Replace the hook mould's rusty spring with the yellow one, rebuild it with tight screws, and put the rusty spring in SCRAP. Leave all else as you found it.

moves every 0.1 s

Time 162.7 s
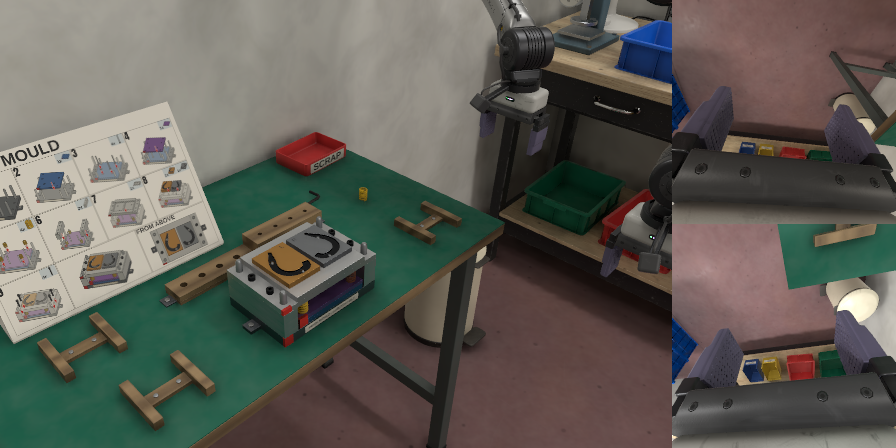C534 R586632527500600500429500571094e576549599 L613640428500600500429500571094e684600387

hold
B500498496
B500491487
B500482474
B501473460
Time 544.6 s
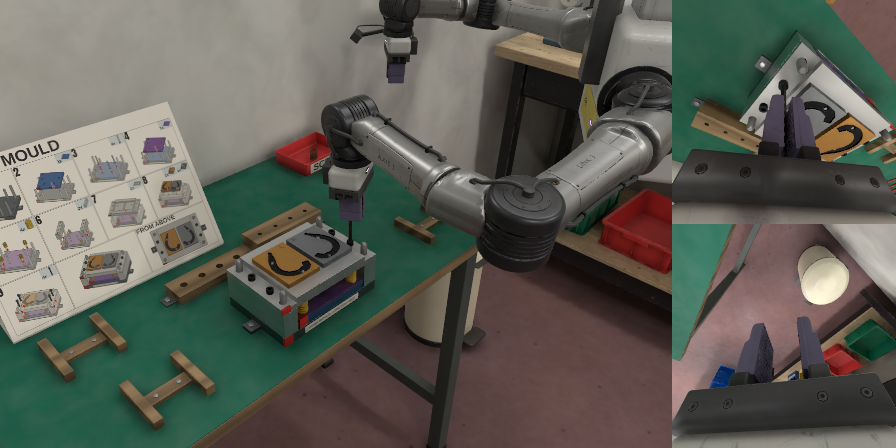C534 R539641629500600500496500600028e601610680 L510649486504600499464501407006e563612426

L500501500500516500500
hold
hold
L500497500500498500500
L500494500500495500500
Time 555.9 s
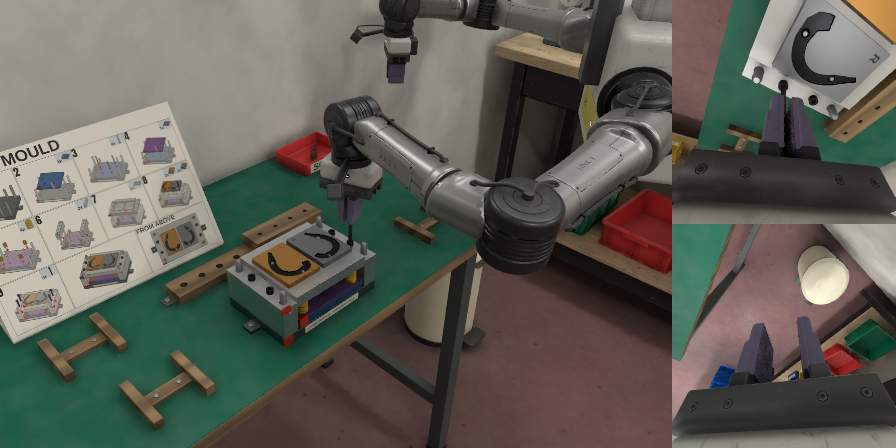C534 R539641629500600500496500600028e601611680 L508649485499600497416500554006e563613426

L498501501500557500500e502497497
L499501501499557500500
L499501501499557501500
L499501501500558501500
L499501501500558500500
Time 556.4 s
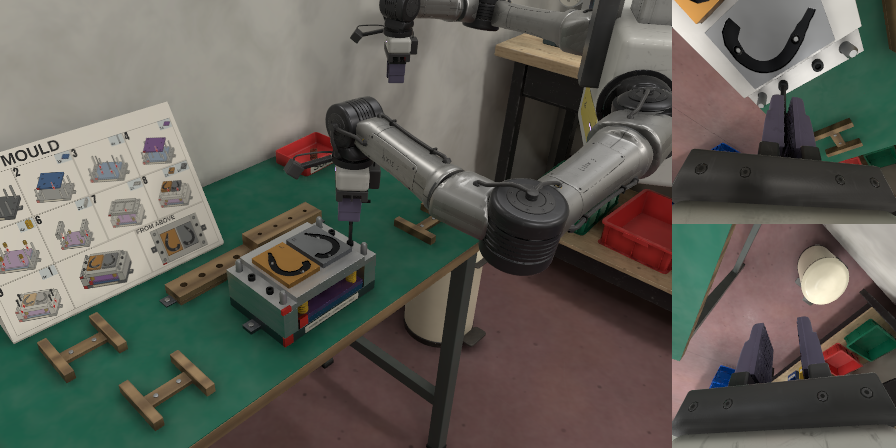C534 R539641629500600500496500600028e600611680 L508649486496600500509500600006e564612425

L500501501499557500500e501497499
L500501501499557501500
L500501501500557501500
L501501501500558500500
L501501501499557501500
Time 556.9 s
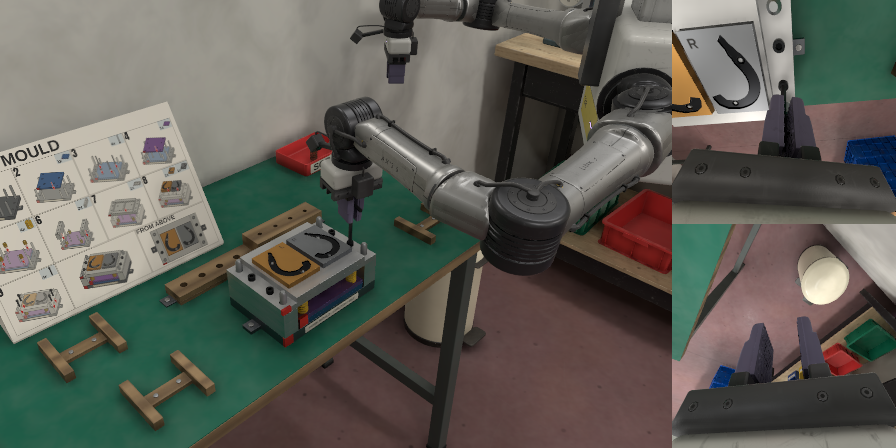C534 R539641629500600500496500600028e601611680 L508649487498600504592500538006e564612425

L501501501499558501500e500499500
L501501500500558500500
L501501499500557500500
L501501499500557501500
L501501499500558501500e499496500
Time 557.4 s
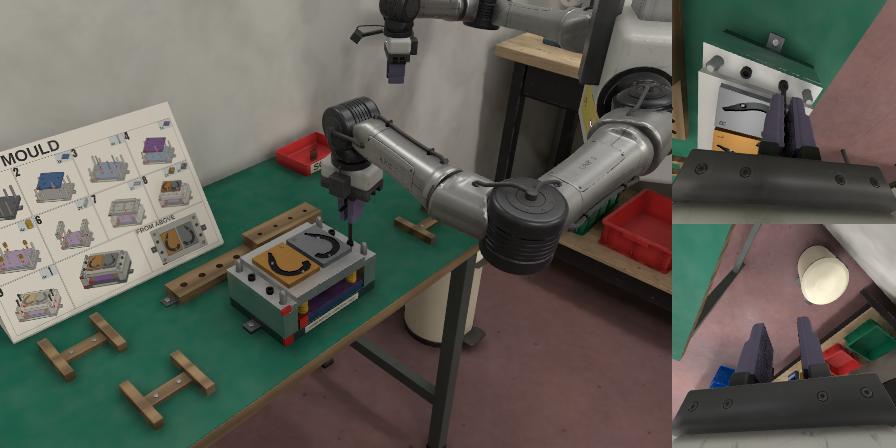C534 R539641629500600500496500600028e601611680 L509649487502600504577501436006e564612425

L501501499500558501500
L501501499500555501500
L500501499500544500500
L500501499500532499500
L500500499499518499500
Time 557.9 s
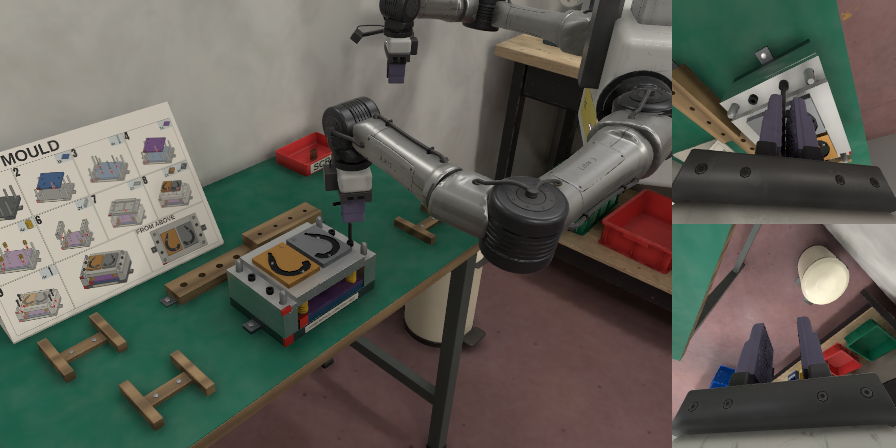C534 R539641629500600500496500600028e600611680 L510649486503600502509502400009e564611425

hold
hold
L499501501499497499500
L499501501499492499500
L499501501499488499500
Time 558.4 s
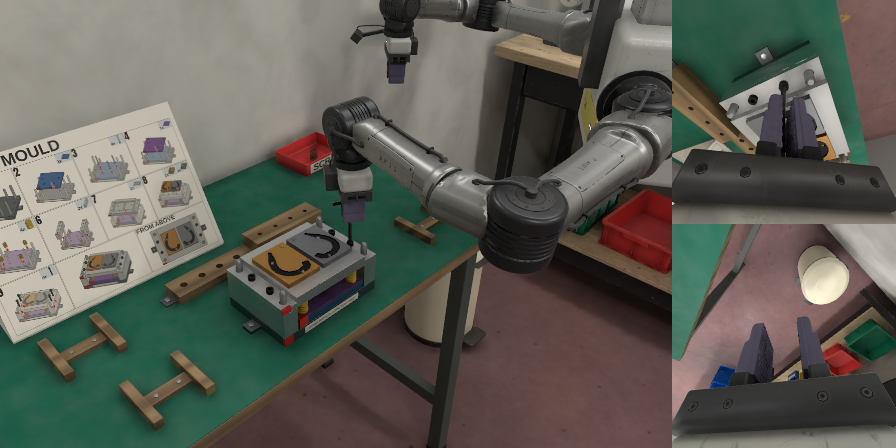C534 R539641629500600500496500600028e600611680 L510649486503600502516501401008e563612425

L499501500499485500500
L499501500499487500500
L499499500499491500500
L499490500
L499478500500498500500
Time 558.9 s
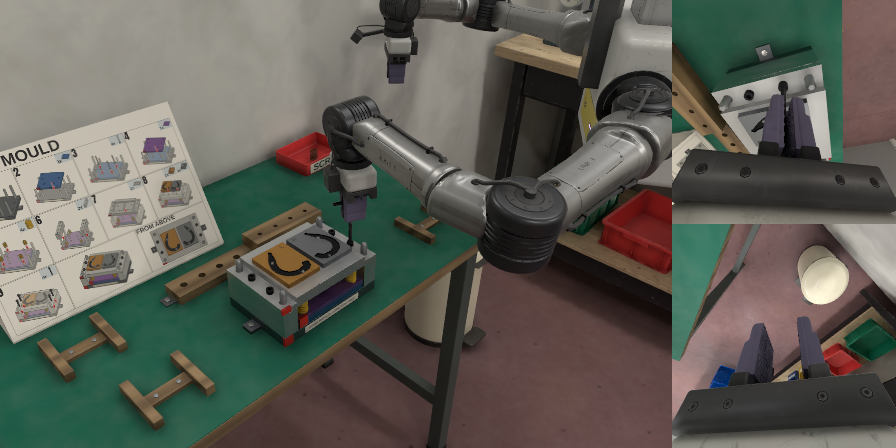C534 R539641629500600500496500600028e600612680 L510649486504600501532500405005e563612426

L499464502501496500500
L499461505502491500500
L503475514505479500500
L507485523508467500500e497495502
L508493527509460499500e498497502
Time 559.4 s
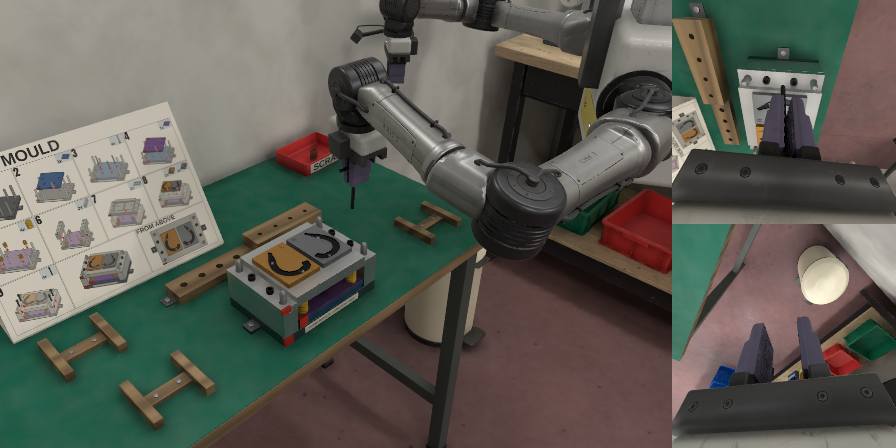C534 R539641629500600500496500600028e600611680 L512634494500599511566508425006e562607427

R499499498499501500500 L506495527510458497500e498499502
R496496489496507499500 L506496528511458495500e498501502
R493492478493514498500 L507497528512459494500e498502502
R490487465489521495500 L507497528512459493500e498502502
R487483456486527493500 L507496527512459491500e498503502
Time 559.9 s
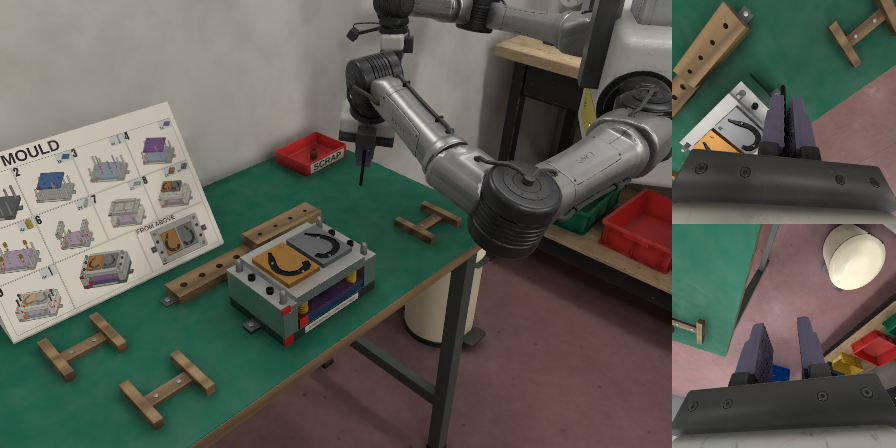C534 R535636617503599486521513597028e595612676 L515632509494595530600507496006e561608428

R486481452485529491500 L506495527513460489500e497502503
R486481451484530489500 L507496528514461488500e498502502
R486481452485530487500 L507496528514462486500e497502503
R485481452485529485500 L507496528515462484500e497502503
R485480451485528484500 L507496528515462483500
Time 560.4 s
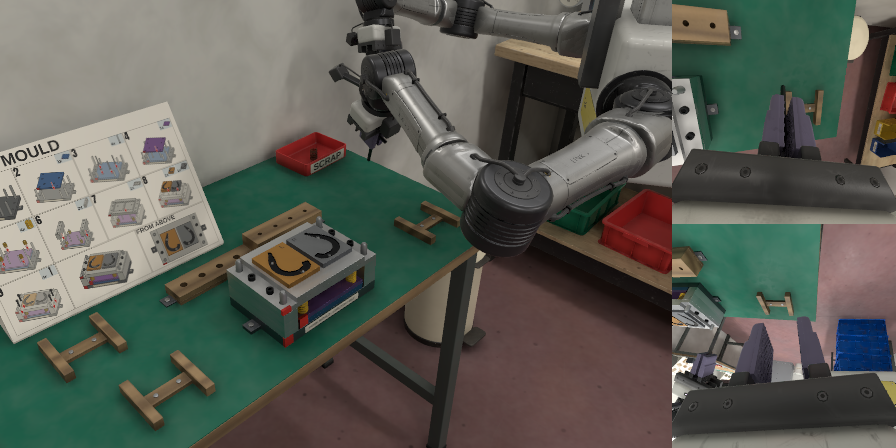C534 R528626591510589455573524564028e583611663 L519629525489587548574475562006e559609430

R485480451486527482500 L507495527515463482500
R486481452487526480500 L507495527516465480500
R487483454488523480500 L507496527517466479500
R490490461490517484500 L507496526516468479500
R495499468493512489500 L506496523515472480500
